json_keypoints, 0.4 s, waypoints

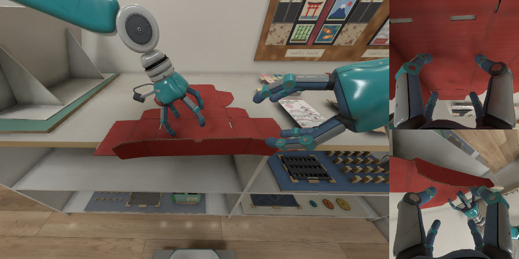R 343 -141 928, 43 62 -66, 7 71 71, 86, tips 0 -50 124, 49 0 123, 0 50 123, -50 0 123. L 455 19 841, -2 -40 -92, 71 64 -29, 100, tips 0 57 123, 59 0 123, 0 -57 123, -56 0 123. Base. Head 0 42. Camera 160 0 1063, 74 0 -67, 0 -100 0
{"right": {"points": [291.3, -215.0, 1007.2, 339.2, -178.5, 890.6, 346.6, -103.5, 965.6], "thumb": [0.0, -49.9, 123.7], "index": [49.3, 0.0, 123.3], "middle": [0.0, 49.8, 123.5], "ring": [-49.7, 0.0, 123.4]}, "left": {"points": [457.4, 67.3, 951.0, 498.0, 57.6, 823.5, 412.6, -19.0, 858.5], "thumb": [0.0, 56.8, 123.3], "index": [58.9, 0.0, 122.9], "middle": [0.0, -56.6, 123.2], "ring": [-56.1, 0.0, 123.4]}, "base": [0.0, 0.0, 0.000], "head": [0.001, 0.732]}

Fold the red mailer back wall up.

{"right": {"points": [316.1, -238.9, 1002.4, 351.6, -192.2, 884.9, 379.0, -129.2, 966.8], "thumb": [0.0, -50.1, 123.7], "index": [49.6, 0.0, 123.3], "middle": [0.0, 50.2, 123.5], "ring": [-50.2, 0.0, 123.3]}, "left": {"points": [450.5, 53.4, 956.4, 499.0, 69.0, 827.1, 400.5, -26.9, 854.6], "thumb": [0.0, 66.3, 123.4], "index": [66.1, 0.0, 123.1], "middle": [0.0, -65.9, 123.3], "ring": [-65.8, 0.0, 123.5]}, "base": [-0.1, 0.0, 0.000]}
